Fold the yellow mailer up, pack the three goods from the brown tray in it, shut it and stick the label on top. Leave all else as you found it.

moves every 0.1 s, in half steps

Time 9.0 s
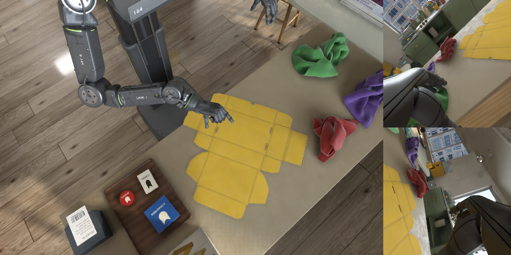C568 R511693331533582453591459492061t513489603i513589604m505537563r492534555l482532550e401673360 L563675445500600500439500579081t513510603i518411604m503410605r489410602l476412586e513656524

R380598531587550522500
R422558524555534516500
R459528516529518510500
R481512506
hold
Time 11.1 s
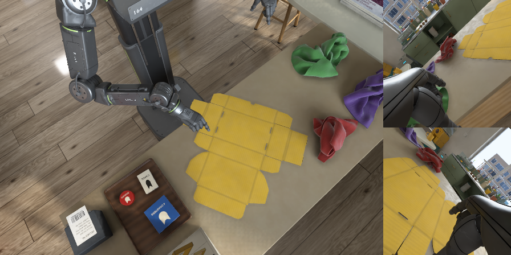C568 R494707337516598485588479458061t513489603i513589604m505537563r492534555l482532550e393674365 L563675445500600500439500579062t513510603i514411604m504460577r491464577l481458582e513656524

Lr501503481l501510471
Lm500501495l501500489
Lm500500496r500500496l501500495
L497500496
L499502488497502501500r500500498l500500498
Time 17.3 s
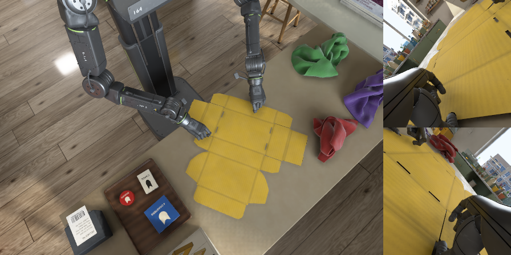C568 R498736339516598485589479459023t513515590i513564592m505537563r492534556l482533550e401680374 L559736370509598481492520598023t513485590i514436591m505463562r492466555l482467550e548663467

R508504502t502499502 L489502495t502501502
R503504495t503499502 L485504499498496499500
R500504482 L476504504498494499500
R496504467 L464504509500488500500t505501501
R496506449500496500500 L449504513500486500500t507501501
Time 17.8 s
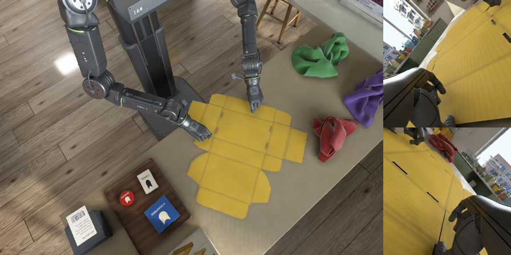C568 R499736336516598486589480459025t514513591i513564592m505537563r492534556l482533550e401680372 L555736371510598481489520597023t509485591i514436591m505463562r492466555l482467550e546666469

R497506434500490500500t502501501 L431504513500484500500t508501501
R500506422498482499500t502502501 L420504510497486501500t509500501
R504506415499478497500 L411504504497488501500t510500501
R512506412501476498500t503502501 L411504496t512499500
R518506413501476498500t504502501 L409504487498492499500
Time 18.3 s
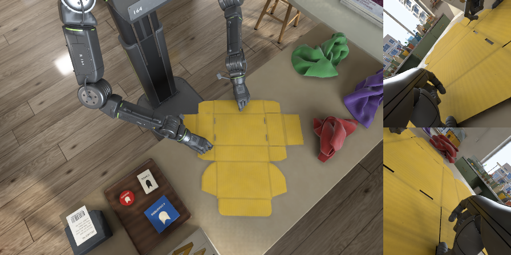C568 R500736321517598488594480472024t511514590i513564592m505537563r492534556l482533550e404671356 L541736373511598482482520596024t510487591i514436591m505463562r492466555l482467550e534675474

R520506418501478498500t505502501 L416506481t512498500e437534492
R516506426500482500500t506502501e572416422 L428506478497494501500
R514506435498488499500e566442452 L442506478t512496500
R513504446498492499500t508502502e552476485 L454506480497496501500t511496499
R512504461498494499500 L464506482t510495499
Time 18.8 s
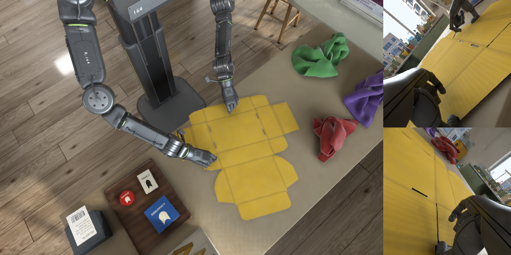C568 R503736308518598490597480483023t513514590i513564592m505537563r492534556l482533550e417656342 L529736370512598482479520596024t513487590i514436591m505463562r492466555l482467550e525679473

R510504480499496497500t506503501 L475504488
R506504492 Lt508495500
R500502496 L491502500
R496500494 L494498508t507495500
R494492490 L494490513t506495500
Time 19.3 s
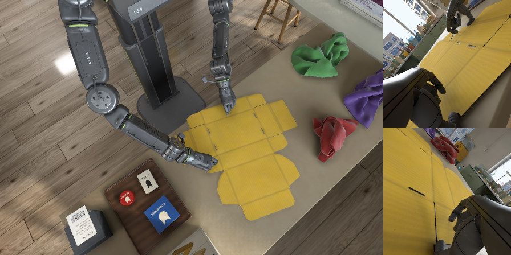C568 R503736305519598490597480484023t516515591i513564592m505537563r492534556l482533550e419657343 L527736370512598482479521596022t516484590i514436591m505463562r492466555l482467550e523680472

R493480488 L495478515500498500500
R495462488499502497500 L498462513
R495448493498506499500t500501500 L505452512t499500500
R494454495499514502500t496499500e488436456 L523456507t495503500
R496468500502518501500t495498499e491454469 L545472504t494504500
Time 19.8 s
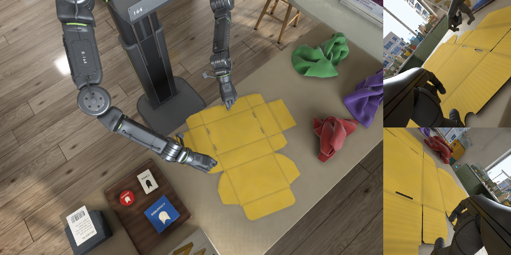C568 R502729302518598488596480480021t516517591i513564592m505537563r492534556l482533550e416651338 L528729372512598482478521595020t517483590i514436591m505463562r492466555l482467550e525679476

R497480501503522499500e481498497 L561486503500502500500
R498486499504526497500e472536522 L583492503
R495488493501530498500e473552533 L609492504
R493490492498526499500e481542529 L632494507500504500500
R495494493e491526518 L644494506
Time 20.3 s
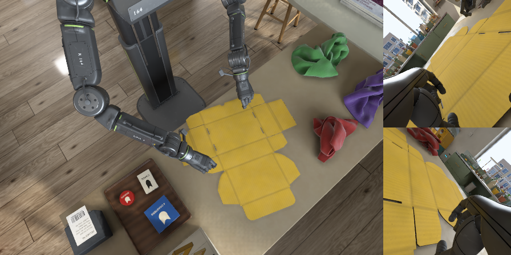C568 R502727301517598487591480464022t513515590i513564592m505537563r492534556l482533550e412654340 L548728372511598482480520596023t514485590i514436591m505463562r492466555l482467550e536673476

Re498512508 L650494507500504500500
R498500499 L649492504498504499500
L635490506
L613490506
L575492506
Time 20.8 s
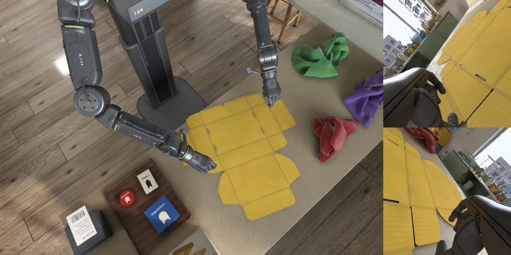C568 R502727301517598486590479463022t513515590i513564592m505537563r492534556l482533550e411656341 L575727373511598481482521596023t514485590i514436591m505463562r492466555l482467550e552660471

L541494502500500500500
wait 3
L496500503
hold
hold
L496500503
hold
hold
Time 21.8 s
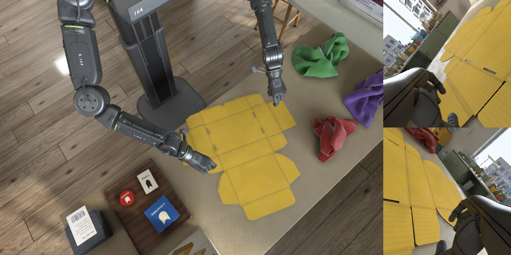C568 R502727301517598486590479463022t513515590i513564592m505537563r492534556l482533550e411656341 L578726373511598481482521596023t514485590i514436591m505463562r492466555l482467550e554657470

hold
R501524503500498500500 L491512509
R505550504 L486526515
R505562504 L486542515
R502554505 L489550508
R498534504 L494546504
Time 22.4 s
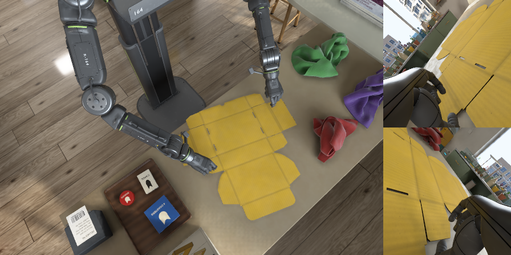C568 R502735301517598487591479464022t513515590i513564592m505537563r492534556l482533550e417658343 L577732375511598481482521596023t514485590i514436591m505463562r492466555l482467550e552659470

R498518504 L496536500
R502506510 L494520495
R504504515 L491508487
R506504519t501499501 L488504483
R507502517t502499502 L490504484t500500501
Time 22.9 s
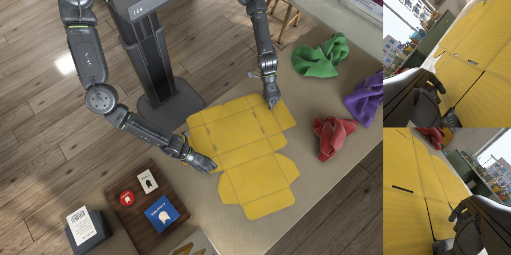C568 R503737303517598486591480464022t512516589i513564592m505537563r492534556l482533550e418659344 L576736374511598481483521596022t513485590i514436591m505463562r492466555l482467550e551661466

R506502514t503498502 L490502488
R507502512 L491502491t502500501
R506504510501498498500t506498502 L486502497
R503504508 L480504504t504500501
R497504505499496497500t509499501 L467504513t506500501
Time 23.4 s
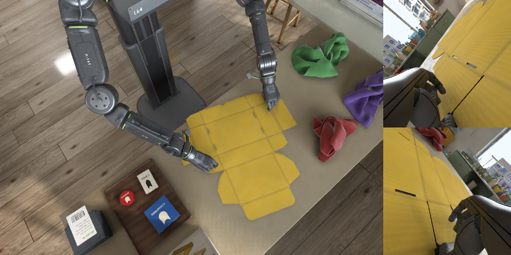C568 R504736304516598487591480464023t508515590i513564592m505537563r492534556l482533550e418659344 L574736372511598481483520596022t509485590i514436591m505463562r492466555l482467550e550662466

R494504504498494499500t510499501 L454504522499498502500
R491504505500492500500t511499501 L437504534t509501502
R489504504501490498500t511499501 L426504542500496500500t509501502
R489506504501488498500 L418504545498496499500t510500501
R488506501501488498500t511500500 L414506545t511500501
